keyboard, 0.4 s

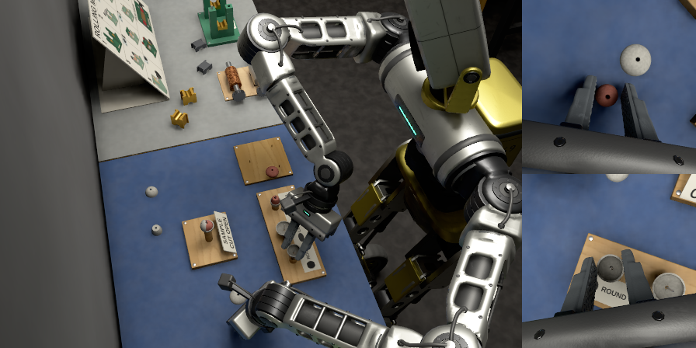R 67 1051 552, -34 87 -37, -73 1 69, 28. L -37 1093 427, -31 91 29, 69 0 73, 28. Base. Camera 1119, 0 82 58, 100 0 0

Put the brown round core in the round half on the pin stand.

R> f17 w1 x2 L> f1 x4
